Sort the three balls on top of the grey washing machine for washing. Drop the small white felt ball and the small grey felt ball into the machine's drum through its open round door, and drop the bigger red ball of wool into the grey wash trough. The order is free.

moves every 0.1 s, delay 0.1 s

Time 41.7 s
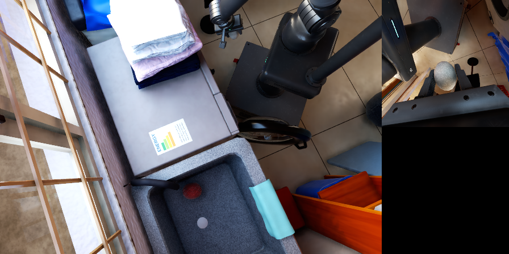C579 R550751405539590518408539501046e577608383

R496549523502507504500
R495552516501506506500e453534500
R495553510501506508500
R495554503500506509500
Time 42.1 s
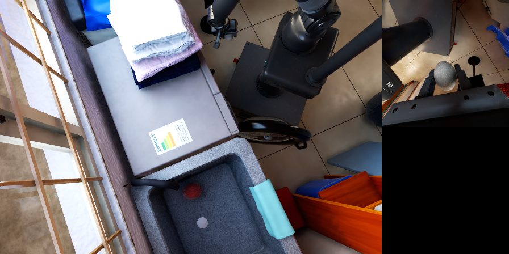C579 R548773414535592516406533512046e555622383

R494554497498506510500
R494554491497506512500
R493553486496506513500
R493551480495506514500
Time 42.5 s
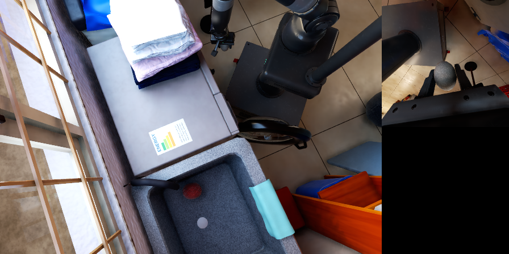C579 R546797412522597512404519520046e538639389

R493548475494507516500
R494544471492507516500
R494541468490506516500e480550547
R493536468490506516500e484552546
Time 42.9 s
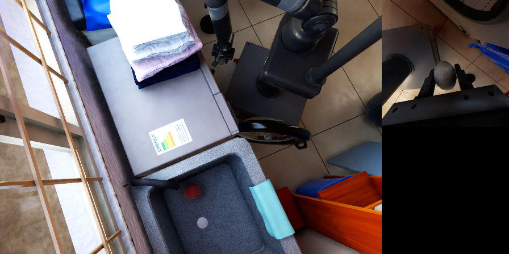C579 R543818401501600501404500528046e526658402

R493531468490506516500
R493525470489505514500
R494520474490504512500
R494515479492503509500
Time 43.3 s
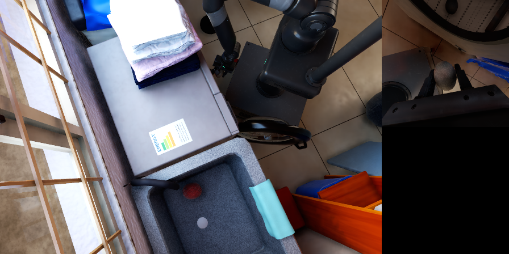C579 R540831389479597488408485537046e520680419

R495510484494502507500
R497505491496501504500
hold
hold
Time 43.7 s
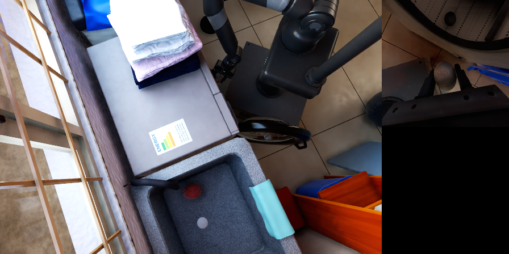C579 R539835383471594482411481541046e520691425

hold
R496505491496500504500
R492510481492502508500
R489513475490503510500e505539520
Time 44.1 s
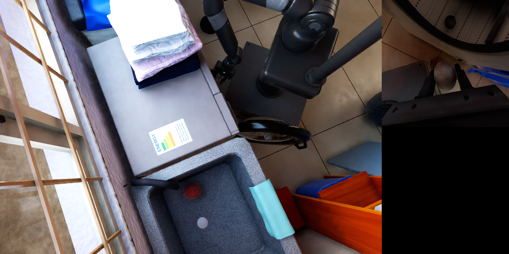C579 R538836381467592478412479542046e520694427

R487514472489503511500e507543520
R484513471487503511500e508544519
R482512471487503511500e510543516
R479509471487502511500
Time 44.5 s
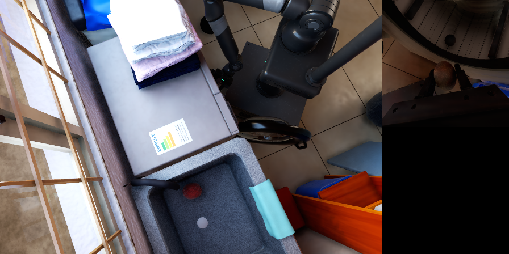C579 R531842369452581465418473551046e522711434

R477506471487502511500
R474503472486502511500
R471501473486502511500
R468497473486502511500
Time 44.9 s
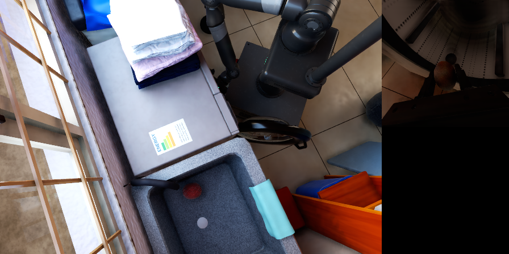C579 R521845357439564453424471559046e526727438

R466493472486501510500
R464490472486500509500e507520501
R464487472486500509500
R467486474488500508500
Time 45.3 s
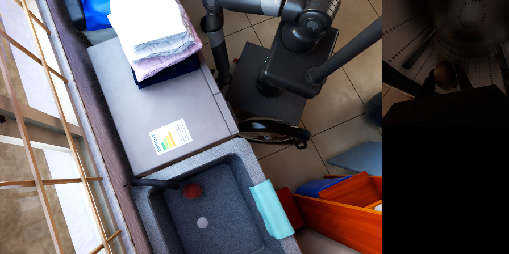C579 R506842345431544443429474565046e530737439

R470486477490500507500
R476488481491500505500
R482490485493500504531
R490494492
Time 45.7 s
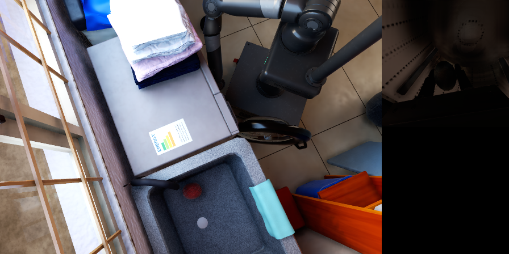C579 R494837335427529438432477569046e530742436

hold
hold
hold
hold
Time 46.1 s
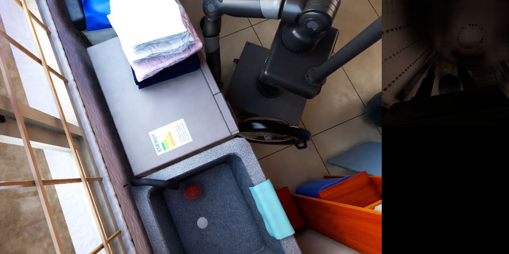C579 R492836334427527437432477569061e530743435

hold
hold
hold
hold
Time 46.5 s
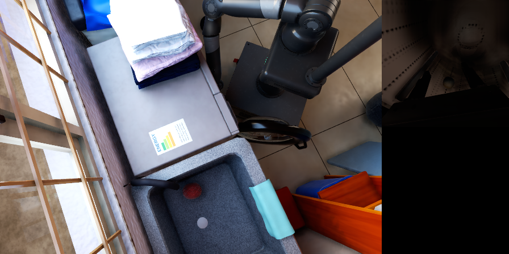C579 R492836334427527437432477569077e530743435

R509505507503500498500
R520510515506500496500
R528513521509500494500
R533514525512500493500e500489511
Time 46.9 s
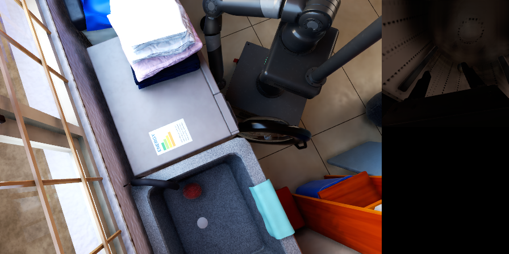C579 R498839338428533439431476568077e530741436

R537513528514500491500
R539512530514500490500
R538509530515499490500
R536505530515498489500
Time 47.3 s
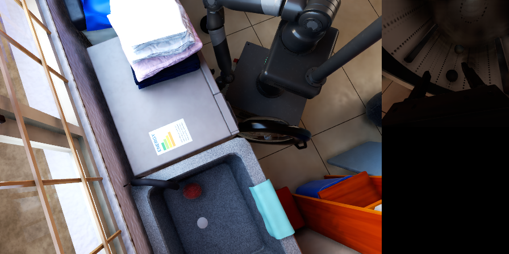C579 R514844351434554448427472563077e530735440

R533500530515498488500
R530497531515498488500
R526494530514497488500e490464493
R521491529513497489500e491462491
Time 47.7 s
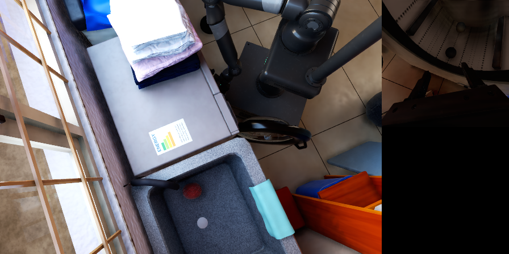C579 R528844364447575460421472554077e525722438

R516490526512498490500e491462488
R513490523510498491500
R509491518508498492500
R506493513506498494500
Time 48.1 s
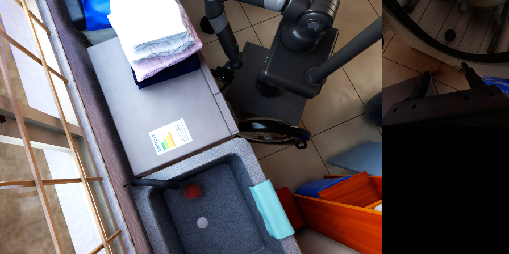C579 R535840375459587471415476547077e522707434

R503496507504499497500
hold
hold
hold
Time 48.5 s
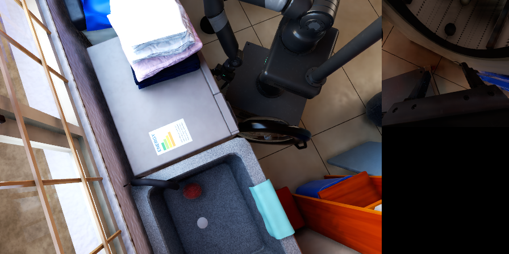C579 R536838377463590475414477545077e521701431

hold
hold
hold
hold
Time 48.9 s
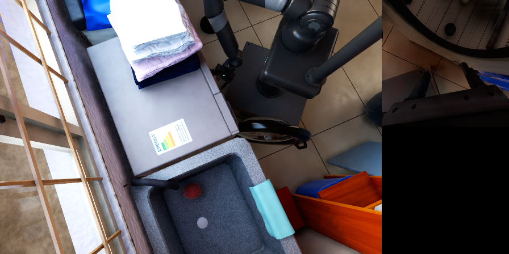C579 R536838377463590475414477545077e521701431

hold
hold
hold
hold
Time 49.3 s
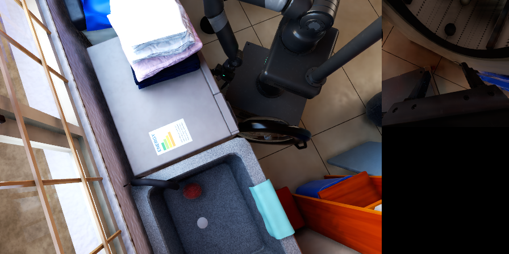C579 R536838377463590475414477545077e521701431

done
